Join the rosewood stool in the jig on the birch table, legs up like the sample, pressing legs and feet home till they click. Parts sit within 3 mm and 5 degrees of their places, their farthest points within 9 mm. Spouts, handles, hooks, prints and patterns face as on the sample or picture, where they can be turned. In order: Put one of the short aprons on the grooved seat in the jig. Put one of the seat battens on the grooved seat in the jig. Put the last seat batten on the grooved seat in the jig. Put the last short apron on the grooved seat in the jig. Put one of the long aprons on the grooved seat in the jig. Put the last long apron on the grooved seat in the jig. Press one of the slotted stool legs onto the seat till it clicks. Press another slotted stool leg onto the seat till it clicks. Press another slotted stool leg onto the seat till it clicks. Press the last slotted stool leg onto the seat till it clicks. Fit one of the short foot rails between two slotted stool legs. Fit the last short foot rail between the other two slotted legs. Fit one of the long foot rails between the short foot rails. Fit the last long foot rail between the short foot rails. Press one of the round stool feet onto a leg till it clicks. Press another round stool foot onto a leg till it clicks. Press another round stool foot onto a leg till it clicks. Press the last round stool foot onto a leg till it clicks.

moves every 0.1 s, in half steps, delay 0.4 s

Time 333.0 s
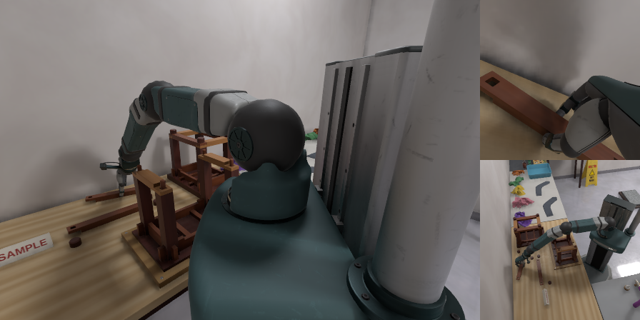C520 R372612471482598490454500589015t515526624i516568625m507543569e448513398

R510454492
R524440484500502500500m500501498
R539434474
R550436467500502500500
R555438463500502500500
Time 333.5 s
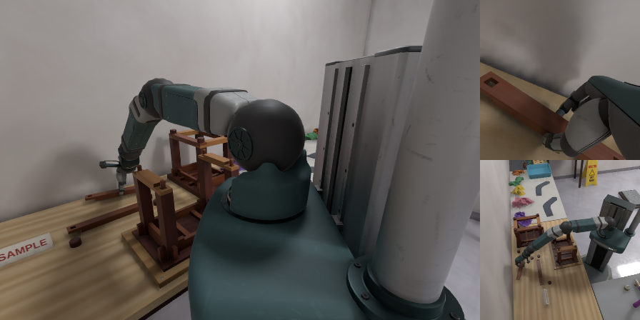C520 R372610470482598490454500589015t515526624i516568625m507543565e449511398

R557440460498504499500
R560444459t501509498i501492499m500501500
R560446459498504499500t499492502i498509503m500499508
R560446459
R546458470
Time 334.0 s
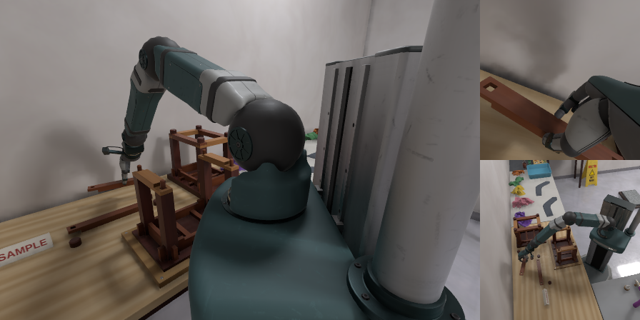C520 R382594464481598491455499589009t516530623i517563624m507544563e454488394

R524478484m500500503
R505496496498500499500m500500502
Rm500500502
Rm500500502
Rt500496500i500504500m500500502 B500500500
